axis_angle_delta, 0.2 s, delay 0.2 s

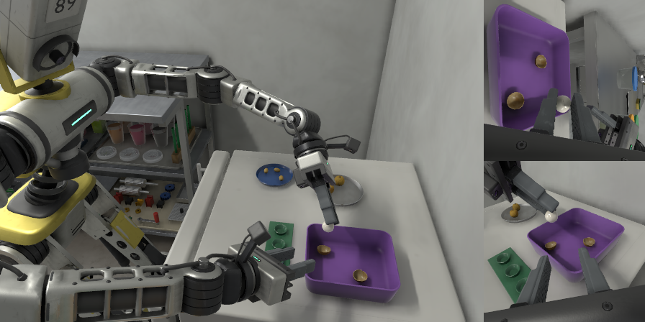R 622 -174 942, 59 72 -37, 80 -57 16, 38. L 672 -75 961, 39 -73 -57, -20 -67 72, 19. Base. Camera 651 -635 1467, -22 80 -56, 97 24 -3

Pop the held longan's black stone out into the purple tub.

right position: -1.2 -2.2 -0.7; rotation: -0.13 -0.99 0.03 0.1
left position: -0.2 -1.5 -1.1; rotation: -0.58 0.67 0.47 27.0; gripper: 1.7
base: 0.0 0.0 0.0
